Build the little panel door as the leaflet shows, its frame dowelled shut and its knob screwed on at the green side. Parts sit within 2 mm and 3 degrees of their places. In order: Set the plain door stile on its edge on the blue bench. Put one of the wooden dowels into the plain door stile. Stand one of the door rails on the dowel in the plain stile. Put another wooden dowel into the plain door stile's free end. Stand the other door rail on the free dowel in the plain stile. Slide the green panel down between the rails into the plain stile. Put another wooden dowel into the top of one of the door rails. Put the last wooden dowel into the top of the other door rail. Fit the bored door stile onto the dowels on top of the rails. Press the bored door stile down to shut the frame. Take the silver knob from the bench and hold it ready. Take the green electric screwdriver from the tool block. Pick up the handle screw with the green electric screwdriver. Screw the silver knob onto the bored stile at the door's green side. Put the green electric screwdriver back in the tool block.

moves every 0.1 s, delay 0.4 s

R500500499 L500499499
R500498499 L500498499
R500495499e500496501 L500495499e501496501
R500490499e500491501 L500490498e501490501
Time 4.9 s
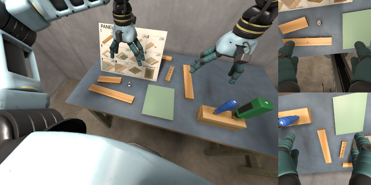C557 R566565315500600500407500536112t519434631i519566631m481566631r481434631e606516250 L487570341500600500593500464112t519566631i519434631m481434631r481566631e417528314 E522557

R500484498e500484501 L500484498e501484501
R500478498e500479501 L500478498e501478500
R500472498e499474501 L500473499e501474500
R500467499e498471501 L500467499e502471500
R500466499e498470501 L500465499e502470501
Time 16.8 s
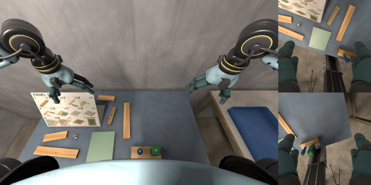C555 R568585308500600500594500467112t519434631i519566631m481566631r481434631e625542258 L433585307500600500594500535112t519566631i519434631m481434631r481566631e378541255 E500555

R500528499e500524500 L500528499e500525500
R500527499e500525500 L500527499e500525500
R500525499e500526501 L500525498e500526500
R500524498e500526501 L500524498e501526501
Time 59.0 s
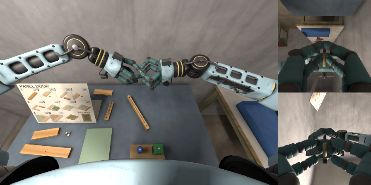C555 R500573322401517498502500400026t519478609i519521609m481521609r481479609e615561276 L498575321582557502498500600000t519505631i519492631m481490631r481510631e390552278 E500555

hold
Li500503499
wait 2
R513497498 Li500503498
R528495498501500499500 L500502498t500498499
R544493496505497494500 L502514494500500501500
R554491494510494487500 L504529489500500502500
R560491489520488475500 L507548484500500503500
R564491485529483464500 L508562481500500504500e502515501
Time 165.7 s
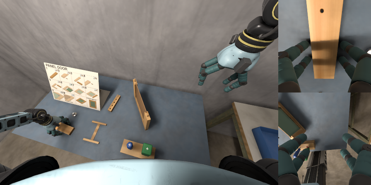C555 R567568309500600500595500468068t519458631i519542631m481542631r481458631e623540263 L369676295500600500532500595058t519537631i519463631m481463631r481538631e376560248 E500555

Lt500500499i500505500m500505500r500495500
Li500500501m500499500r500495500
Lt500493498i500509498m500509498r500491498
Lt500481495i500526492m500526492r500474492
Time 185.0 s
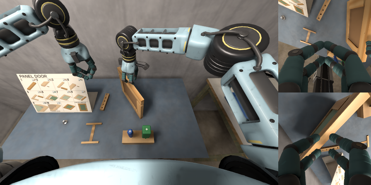C555 R489602340498600499478499402016t518484631i519516631m481516631r481485631e555536303 L446579329500600498591500542000t518505631i519492631m481494630r481507630e390540276 E500555

R513499479501432500500t500504500i500496500m500495500r500505500 L538532563502494500500
R513499479501433499500t500504500i500496500m500495500r500504500 L536534558502495500500
R513499479500433499500t500504500i500501500m500496500r500503500e515502499 L531535550502496501500
R513500479500433499500t500504500e516501498 L522534535502497501500
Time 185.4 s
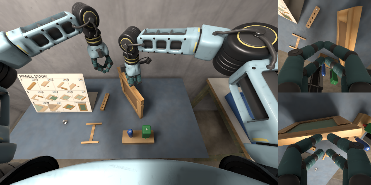C555 R492600334499600500549501413007t518489631i519512631m481510631r481491631e562535303 L457589349500600498588501548000t518505631i519492630m481494630r481507630e405541290 E500555

R512500479500433499500t500505498i500490496m500489495r500512495 L513531520
R511502479500434500500t501514492i500474487m500475485r500526485 L506521508
R510506480500438500500t501522485i500463474m500463472r500537471 L502512502
R507515485500453500500t500517489i500471481m500470479r500531478
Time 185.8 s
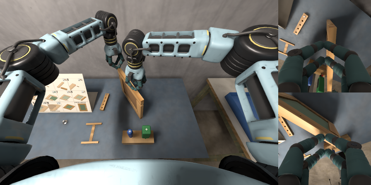C555 R496600328499600500595501468000t518493631i519509631m481507632r481493632e568536302 L467600368500600498585501552000t518505630i519492630m481494630r481507630e427546300 E500555

R505522490500470500500t500511494i500481489m500478487r500522487
R503519495500485500500t500504498i500490495m500488493r500512493
Rt500498500i500499499m500497498r500503498
Rt500498500i500500499m500497498r500503498
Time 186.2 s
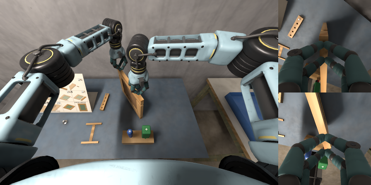C555 R500601322500600500593500536000t519496629i519506630m481505631r481496631e573537302 L469606372499600499585501553000t518505630i519492630m481494630r481507630e437550302 E500555

Rm500497498r500503498
hold
R500500499t500505498i500492496m500490494r500510494
Rt500515492i500477486m500476484r500524483 Li500504499
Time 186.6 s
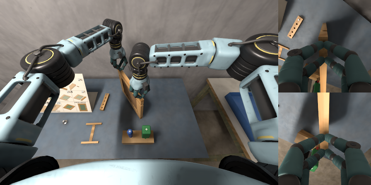C555 R501606321499600500584500554000t519494630i519507630m481507631r481494631e574540302 L469607372499600499585501553000t518505630i519492630m481494630r481507630e437550302 E500555

Rt500523484i500466473m500465470r500535470
Rt500498502i500503502m500502501r500496501
Rt500496503m500504502
Ri500504503r500495502 L499499497
R499499499t500499501 L498499497
Rm500502500r500498500
Rt500509494i500487492m500487492r500513492
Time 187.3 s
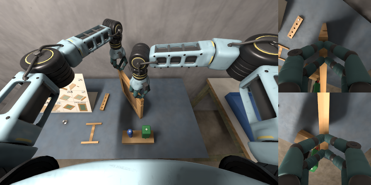C555 R501607321500600500584500554000t519495629i519505629m481505629r481495630e574540302 L469606372500600499585501553000t518505630i519492631m481494630r481507630e437550302 E500555

Rt500519488i500472481m500472481r500528481
Rt500525482i500464470m500464471r500536471
Rt500517489i500473480m500473481r500527481
Rt500511493i500481487m500482488r500518488
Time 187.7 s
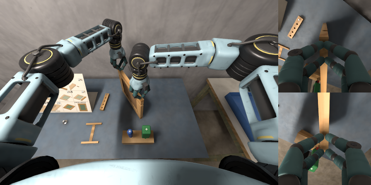C555 R500607321499600500584500554001t519491631i519509631m481509631r481491631e574540302 L469606372500600500585501553000t518505630i519492631m481494630r481507630e436550302 E500555

R500502498t500504498i500491494m500491495r500509495 L500501498
R500504498500500499500t500498501i500501500m500501500r500499500 L500504497501500499500
R500508498t500496502i500503501m500503501r500496501 L500508496
R501510498i500503501 L499510497
R500511498t500498500 L499511497r500497499
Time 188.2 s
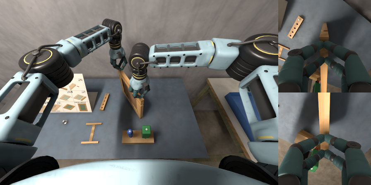C555 R500607321499600500584500554000t519495628i519505628m481505628r481495628e574540302 L469606371500600499585501553000t518505630i519492631m481494630r481507630e436550302 E500555

R501511499t500510495i500486492m500486492r500515492 L499512498t500494497i500510496m500510496r500490496
R501514499t500507497i500491496m500491496r500510496 L500515498t500483490i500525485m500525485r500475485
R501516501t500504500i500497500m500497500r500505499 L500519499t500475483i500536472m500536472r500464472
R502517502t500503500m500498501r500505500 L500520500t500474482i500537471m500536471r500463471
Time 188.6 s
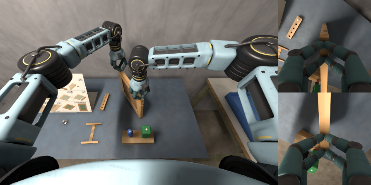C555 R500609321500600500584500554001t519491630i519508629m481508629r481491629e574541303 L469608371500600500585499553000t518505630i519492630m481494630r481507630e435551302 E500555

R502518502t500504499i500497500m500496500r500506498 L501521500t500475483
R502518502t500505498i500495499m500495499r500508497 L501520500
Rt500506498i500494498m500493498r500510496 Lt500475483
Rt500507498i500492498m500492498r500511496 Lt500474483
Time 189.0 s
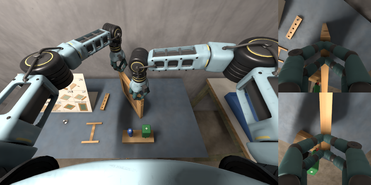C555 R500611322500600500584500554000t519493629i519505627m481505627r481493629e573542304 L468610372501600501584499554000t519504629i519494629m481496629r481506629e435552303 E500555

Rt500508497i500491497m500491497r500513495
R502509502t500509497i500490496m500489496r500514494 L501511501
R502503502t500511496i500488495m500488495r500516493 L501505501
R501499502i500487494m500486494r500517492 L501500501
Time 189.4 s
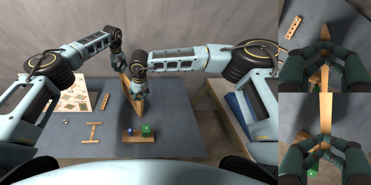C555 R500613322500600501584500554000t519493629i519504628m481504628r481493629e573543305 L468612373501600501584499554000t519503629i519494629m481496629r481506629e436553304 E500555

R501495501t500512494i500485493m500485493r500518491 L500496500i500537472
R501493501t500513494i500484492m500484492r500519490 L500495499
R500493499i500483491m500483491r500520490 L499494498
Ri500484491m500484491r500519490 Li500537471
Ri500483490m500482490r500520489
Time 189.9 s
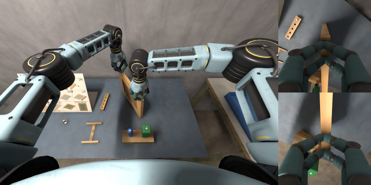C555 R500612322500600500584500554000t519493630i519504629m481504629r481493630e573543304 L469611372501600501585499553000t519503629i519494629m481496629r481505629e436552303 E500555

Rt500514493i500481489m500481489r500521488
Ri500480489m500480489r500522488
Rt500515492i500479488m500479488r500523487
Rt500516492i500478487m500478487r500524486 Lt500477485i500534474m500532475r500467475
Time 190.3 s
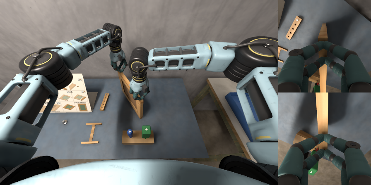C555 R500610321500600500584500553000t519494630i519504629m481504629r481494630e574542302 L469610371500600500585500553000t519503629i519494630m481496629r481505629e434551302 E500555

Rt500510495i500486492m500486492r500516491 Lt500483490i500527482m500525483r500474483
Rt500503498i500496498m500496498r500506497 Lt500489494i500519489m500516490r500483490
Rt500500499i500501500m500501500r500501499 Lt500496498i500509495m500507496r500492496
Ri500501500r500501499 L500500498t500501500i500501499m500499500r500500499
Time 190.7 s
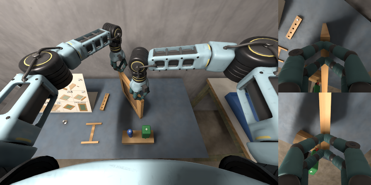C555 R500610321500600500584500554000t519494630i519504629m481504629r481494630e573542303 L469610371500600500585500553000t519503629i519494630m481496629r481505629e434551302 E500555

Rt500501500 Li500501499
Rt500501500 Li500501499r500500499
R501502500 L501501498m500501499
R502505500t500512494i500483491m500483490r500518490 L501502498
R502507500t500521487i500470479m500470478r500531478 L501505499
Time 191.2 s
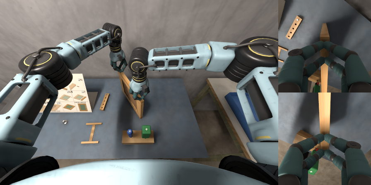C555 R500610321500600500584500554000t519493630i519506630m481506630r481493630e574542303 L469610371500600500585500553000t519505630i519492630m481494630r481507630e434551302 E500555

R501509499t500519488i500473481m500473481r500528480 L501508499t500502501i500499501m500498502r500502502
R501509499t500512493i500482489m500482489r500519488 L501510498
R501510498t500505497i500492495m500491495r500509495 L500511498
R501513499t500515491i500477484m500477484r500523484 L500514498t500501501i500500501m500500501r500499501
R501515500t500522485i500468474m500467474r500533474 L501517499t500500501i500500501m500501501r500497500
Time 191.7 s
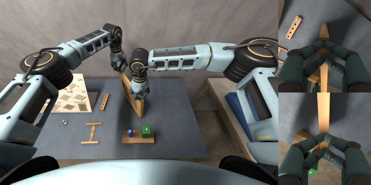C555 R501611321500600500584500554000t519494629i519505629m481505629r481494629e574542303 L469611371500600500585499553000t519506630i519492630m481493629r481508629e435552302 E500555

Ri500467474 Li500501501r500496500
Rt500522486 Lt500497498i500506497m500506497r500491496
Rm500467475 Lt500486492i500521487m500521487r500476485
R501513501r500533475 L500516501t500477485i500533475m500533475r500464472
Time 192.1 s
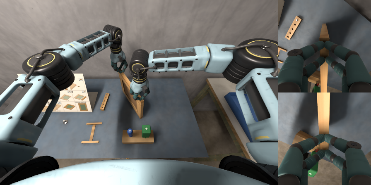C555 R501612322500600501585500553000t519495628i519505628m481505628r481495628e574543304 L469612372500600501584499553000t519506630i519492630m481494630r481510631e436553303 E500555

R502507501t500523486i500467475m500466475 L500508500t500477484i500534473m500533473r500463470
R502500501 L499501500m500532474r500464471
R502496501i500466475r500534475 L499497500t500477486m500532475
R501493501 L499494499
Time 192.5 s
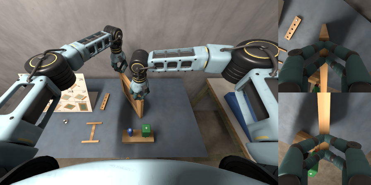C555 R500613323500600500584500553000t519495628i519505628m481505628r481496628e573544306 L469612373501600502584499554000t519505629i519494629m481496629r481507630e436553305 E500555

R500493499i500466474m500466474r500535474 L499493498
Rt500524485r500535473 Lt500477485i500534474
Lr500464472
Rm500466473r500535472
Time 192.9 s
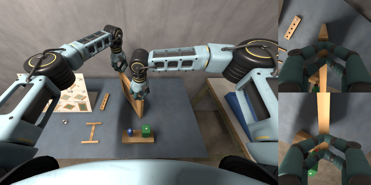C555 R501612322500600500584500554000t519495628i519504628m481504628r481495628e573543304 L469612372501600501584499554000t519504628i519495628m481498628r481507630e436553303 E500555

hold
hold
hold
Rt500518489i500473481m500473481r500528480 Lt500480488i500530478m500528479r500467476
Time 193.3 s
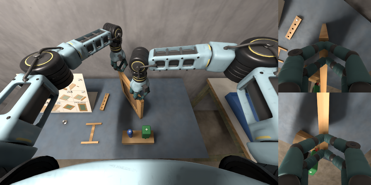C555 R501610321500600500584500554000t519495629i519504629m481504629r481495629e574542303 L469610371500600500585499553000t519504629i519495629m481497628r481507630e435551302 E500555

R501496498t500512493i500481488m500481488r500520487 L499496497t500484490i500526482m500524483r500472480
R502484498t500506497i500491495m500490494r500511494e503490498 L497484496t500494495i500514490m500512491r500484489
R509470497500503500500t500499501i500501500m500500499r500501499 L491474492t500513501i500492500m500490501r500506499
R528461493500511500500t500498501i500502500m500502500r500499500 L473475480500502500500t500524503i500477503m500475503r500521502
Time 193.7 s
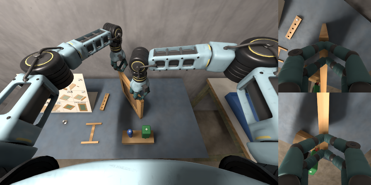C555 R501610321500600500584500554000t519495629i519504629m481504629r481495629e574542303 L469610371500600500584500553000t519504629i519495629m481497628r481507630e435552302 E500555

R548458489500519500500i500502500 L453484466500504500500t500523503i500476503m500475503r500522502
R564458485500525500500 L438494455500505500500t500514501
R572459483500528500500t500511494i500484491m500484491r500516490 L431501450500505500500i500492501m500491501r500508501
R575459481500529499500t500521487i500470479m500471479r500529478 L430510448499505500500i500498500m500498500r500502500
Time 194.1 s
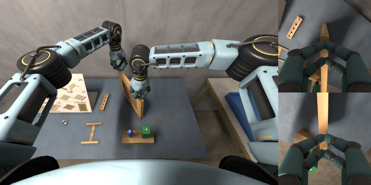C555 R501607321500600500585500553000t519494629i519506629m481506629r481494630e575540302 L468607371500600500585499553000t519507628i519494628m481496627r481507629e433550301 E500555

R576459482499530499500t500523484i500467474m500467473r500533473e560491452 L430518449499506500500t500499500
R577460482499530499500t500516490i500475483m500475482r500524482e556494447 L433528451499506500500i500501500m500501500r500499500
R577460482499530499500t500510495i500484490m500484490r500516490 L435536453499506500500
R577460482499530499500t500503498i500493496m500493496r500507496 L437543455499506500500t500499500i500501500r500499500
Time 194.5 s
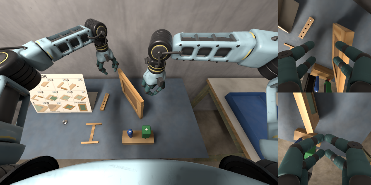C555 R518594318499600501594500533000t519493629i519506629m481506629r481494629e592534295 L452603360500600502587499550040t519528631i519472631m481472631r481528631e410548294 E500555

R574461482499529499500t500497501i500503501m500503501r500497501 L438546456499506501500
R565466484499526499500t500496501i500504501m500504501r500496501 L440548456499506501500i500501500m500501500
R553473487499521499500i500504501m500504501r500496501 L440548457499506501500t500499500r500499500
R534483491t500503498i500494497m500494497r500506497 L441548457499506500500i500501500
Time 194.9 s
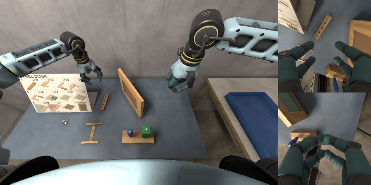C555 R542581313499600501600501501000t519495628i519505628m481505628r481495628e611532279 L431610345501600502590499544039t519528631i519472631m481472631r481528631e391551279 E500555

R518491495t500515492i500478486m500478486r500522486 L440549458499505500500
Rt500524484i500466473m500466473r500534473 L440549458500505500500
Rt500519488i500473480m500472479r500528479 L440549458500505500500
R501499499500501499500t500512493i500482488m500481487r500519487 L441548458500506501500
